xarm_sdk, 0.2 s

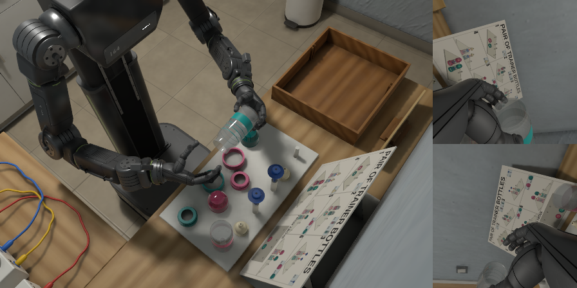R 502 -127 256, 25 88 41, 92 -9 -38, 68, tips 13 -1 104, 18 79 105, 3 79 105, -10 80 102, -24 81 89. L 503 29 257, 29 -88 38, -92 -15 36, 51, tips 12 -10 105, 18 -75 105, 3 -72 105, -10 -67 102, -23 -69 92. Base. Camera 863 -430 1074, -38 36 -85, 76 65 -6
right.set_servo_cartesian([502.1, -127.2, 256.0, -43.0, -56.2, -57.8])
right.set_gripper_position(714)
right.move_thumb(12.7, -1.1, 104.2)
right.move_index(17.6, 79.3, 105.3)
right.move_middle(3.5, 79.1, 105.2)
right.move_ring(-10.4, 80.4, 102.1)
right.move_little(-23.6, 81.1, 89.3)
left.set_servo_cartesian([503.1, 28.7, 256.6, 43.9, -58.5, 59.7])
left.set_gripper_position(536)
left.move_thumb(12.4, -10.2, 104.6)
left.move_index(18.1, -74.7, 105.3)
left.move_middle(2.7, -72.5, 104.9)
left.move_ring(-10.4, -67.2, 102.1)
left.move_little(-22.9, -69.0, 91.8)
base.move(0.0, 0.0, 0.0)

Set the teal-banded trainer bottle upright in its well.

right.set_servo_cartesian([502.2, -127.2, 256.0, -43.1, -56.3, -57.7])
right.set_gripper_position(721)
right.move_thumb(12.8, -1.5, 104.0)
right.move_index(17.6, 79.9, 104.9)
right.move_middle(3.4, 78.5, 105.2)
right.move_little(-23.6, 81.8, 89.2)
left.set_servo_cartesian([501.3, 26.0, 257.1, 43.0, -57.3, 60.4])
left.set_gripper_position(383)
left.move_thumb(14.4, -36.7, 98.9)
left.move_index(16.1, -58.7, 104.3)
left.move_middle(3.9, -60.9, 103.1)
left.move_ring(-10.4, -67.1, 102.0)
base.move(0.0, -0.1, 0.0)
